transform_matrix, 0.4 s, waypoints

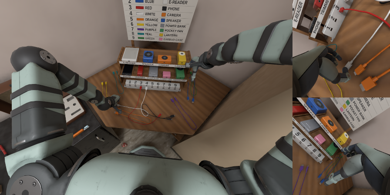R 530 -188 1094, 0 0 -100, 100 0 0, 81, tips 13 -10 103, 18 89 104, 3 90 105, -11 90 102. L 448 249 821, 1 12 -99, -99 14 1, 14, tips 14 -21 91, 14 -58 91, 5 -37 62, -9 -34 55. Base. Head 5 58. Camera 123 7 1478, 52 5 -85, 10 -100 0
right matrix: 0.000 1.000 -0.002 0.530 1.000 0.000 -0.001 -0.188 -0.001 -0.002 -1.000 1.094; gripper: 0.081; thumb: 0.013 -0.010 0.103; index: 0.018 0.089 0.104; middle: 0.003 0.090 0.105; ring: -0.011 0.090 0.102
left matrix: -0.142 -0.990 0.010 0.448 -0.982 0.142 0.123 0.249 -0.123 0.008 -0.992 0.821; gripper: 0.014; thumb: 0.014 -0.021 0.091; index: 0.014 -0.058 0.091; middle: 0.005 -0.037 0.062; ring: -0.009 -0.034 0.055
base: 0.000 0.000 0.000
head: 0.095 1.019

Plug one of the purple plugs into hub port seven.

right matrix: 0.000 1.000 -0.003 0.529 1.000 0.000 0.000 -0.188 0.000 -0.003 -1.000 1.094
left matrix: -0.143 -0.990 0.009 0.448 -0.982 0.143 0.124 0.248 -0.124 0.008 -0.992 0.861; index: 0.014 -0.059 0.091; ring: -0.009 -0.034 0.054
